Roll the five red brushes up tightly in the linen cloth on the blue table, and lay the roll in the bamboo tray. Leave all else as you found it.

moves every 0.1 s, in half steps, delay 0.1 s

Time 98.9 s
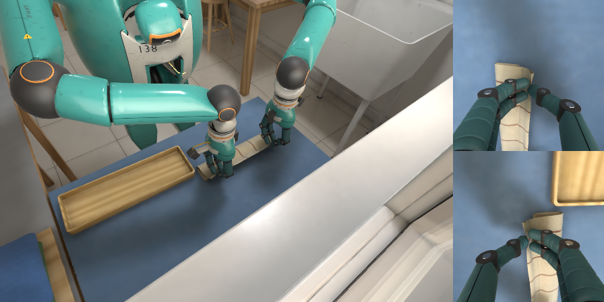C551 R500641349500600500443500582004t500489645i512510646m488510646e428568336 L539639376500600500558500419004t500511645i512490646m488490646e564564444

Rt500495501i500505501m500505501 Lt500505500i500495500
Rm500502500 Lm500498500
R500498500t500498500i500502500m500502500 L500498500t500502500i500497500m500497500
R502484497t500490500i500510500m500510500 L503484495t500511500i500489500m500489500
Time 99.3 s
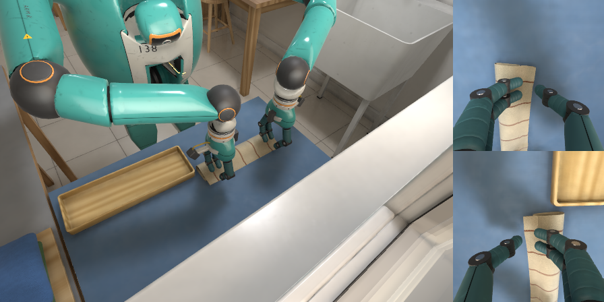C551 R500641349500600500443500582018t500482646i512517647m488517647e428568336 L539639376500600500558500419018t500518645i512483647m488483646e564564444

R505466491500498500500t500482500i500518500m500518500 L507466492500502500500t500518500i500482500m500483500
R489468508 L499468513t500515500i500485500m500485500
R465484529 L486484545
R453498538 L479498557e518488538
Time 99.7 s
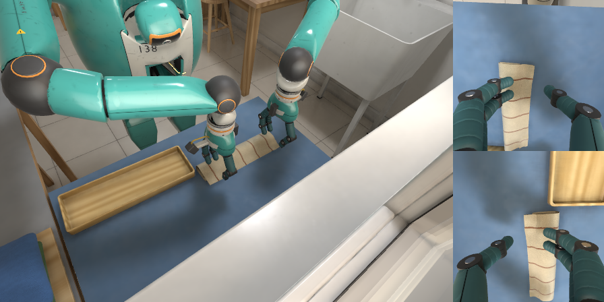C551 R499635349500600500442500582047t500467646i512531647m488531647e427565335 L540634376500600500557500418047t500533646i512469647m488469647e565561445

R457502536 L481502551
R474504522 L488504530500500500500
L496502511
R499502502
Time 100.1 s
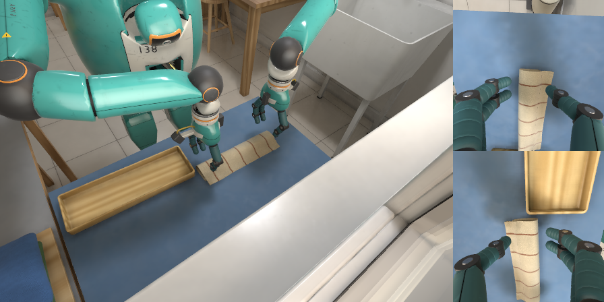C551 R491635356500600499443501582054t500464646i512535647m488535647e421566332 L536634387500600500557500418053t500536645i512465647m488465646e568560452

hold
R500502500
R498514495 L503514499
R496528491 L507530499
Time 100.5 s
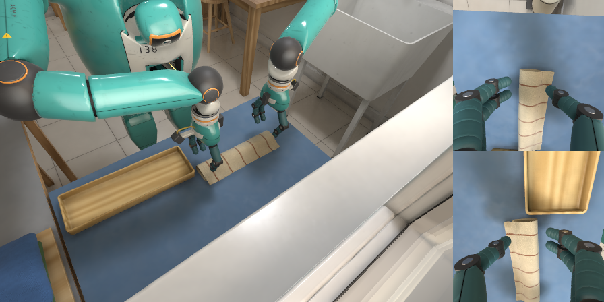C551 R491636356500600500442500582054t500464646i512535647m488535647e421566332 L536634387500600500557500418053t500536645i512465647m488465646e568560452

R496536491 L507538499
R498534495 L504534500
R499532497 L502532501
R498530499 L500530500
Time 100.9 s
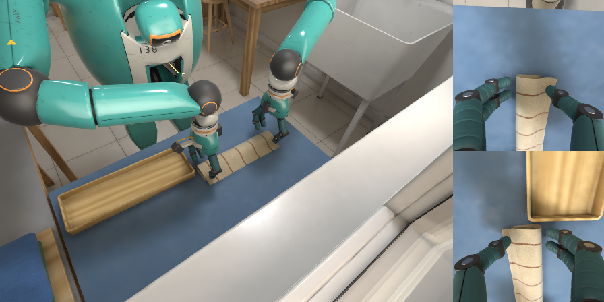C551 R490643354500600500442500582054t500464646i512535647m488535647e420569333 L537642387500600500557500418053t500536645i512465647m488465646e568564452

R500520500 L500520500
R500508500
L500500500
hold
hold
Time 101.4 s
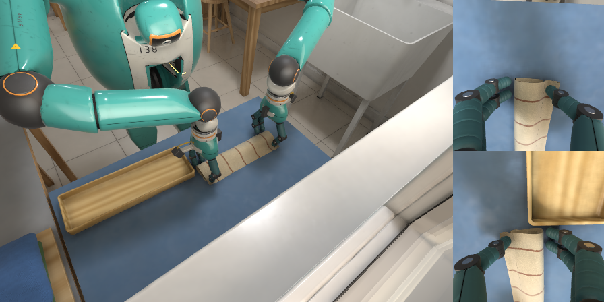C551 R490647354500600500442500582054t500464646i512535647m488535647e420571333 L537645386500600500557500418053t500536645i512465647m488465646e567566452

R500502500
R500504500 L500502500
R500504500 L500504500
R500506500
L500504500
hold
